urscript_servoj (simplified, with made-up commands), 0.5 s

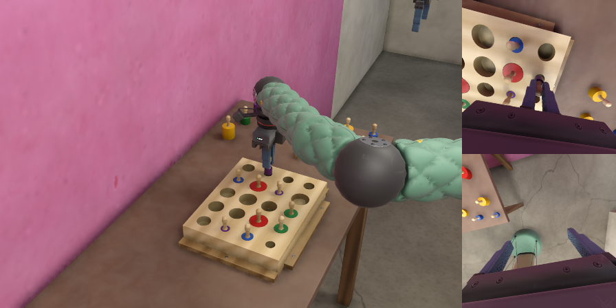R joints 106 59 -83 119 -73 103 -126, 635 -276 317, 0 0 -100, 14 -99 0, 110. L joints 110 56 -117 102 98 -77 51, 779 369 94, 0 0 -100, 14 -99 0, 13. Torso joints 524. Camera 158 1380 942, 49 -66 -57, -81 -59 -1
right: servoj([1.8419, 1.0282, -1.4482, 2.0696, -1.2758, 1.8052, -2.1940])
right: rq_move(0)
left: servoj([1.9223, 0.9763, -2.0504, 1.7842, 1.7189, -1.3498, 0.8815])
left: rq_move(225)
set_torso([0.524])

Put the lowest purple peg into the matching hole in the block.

left: servoj([1.9188, 0.9714, -2.0488, 1.7782, 1.7193, -1.3483, 0.8805])
left: rq_move(255)
